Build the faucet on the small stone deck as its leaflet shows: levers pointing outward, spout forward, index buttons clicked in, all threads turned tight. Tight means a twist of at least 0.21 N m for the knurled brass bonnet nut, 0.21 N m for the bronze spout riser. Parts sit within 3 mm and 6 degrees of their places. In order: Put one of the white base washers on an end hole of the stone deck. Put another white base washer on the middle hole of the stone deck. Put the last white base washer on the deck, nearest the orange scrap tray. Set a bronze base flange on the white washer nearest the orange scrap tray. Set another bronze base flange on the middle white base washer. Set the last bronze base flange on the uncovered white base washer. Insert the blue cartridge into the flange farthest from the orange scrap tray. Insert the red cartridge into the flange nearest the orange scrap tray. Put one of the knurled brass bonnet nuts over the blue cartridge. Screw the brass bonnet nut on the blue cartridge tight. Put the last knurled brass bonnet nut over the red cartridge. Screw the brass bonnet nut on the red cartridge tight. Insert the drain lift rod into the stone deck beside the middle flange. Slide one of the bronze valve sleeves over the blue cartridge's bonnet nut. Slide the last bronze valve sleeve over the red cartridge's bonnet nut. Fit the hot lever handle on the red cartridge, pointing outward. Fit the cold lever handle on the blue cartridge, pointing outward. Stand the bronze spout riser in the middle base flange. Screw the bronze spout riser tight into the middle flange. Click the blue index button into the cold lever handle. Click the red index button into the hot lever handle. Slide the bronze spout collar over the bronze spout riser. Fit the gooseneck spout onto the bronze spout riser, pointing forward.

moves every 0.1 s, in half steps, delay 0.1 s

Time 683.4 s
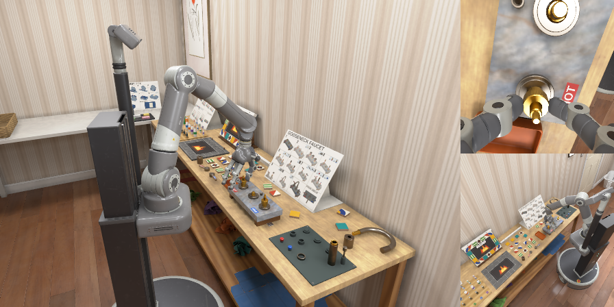C523 R513680595496600498419496441025t500473675i530594677m500521678r470595676e452551550

R500500500500494500500t500499500m500501500
R500500500500494500500t500498500m500502500
R500500500500492500500t500497500m500503500
R500500500500484500500t500496500m500503500
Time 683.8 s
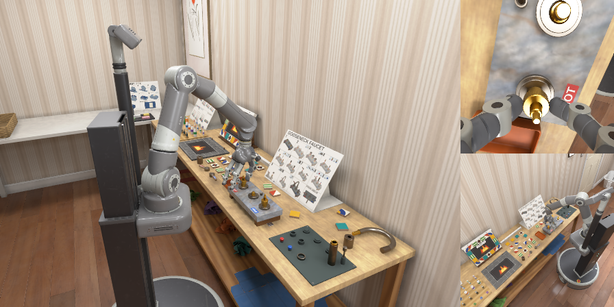C523 R513680595496600498421496438028t500472675i530594677m500523679r470595676e452551550

R500500500500464500500t500495500i500511494m500506500r500511494
R501500499500442500500t500497500i500517491r500519489
R501500499500420500500t500499500i500517490r500520488
R500500500500402500500i500516489r500518488
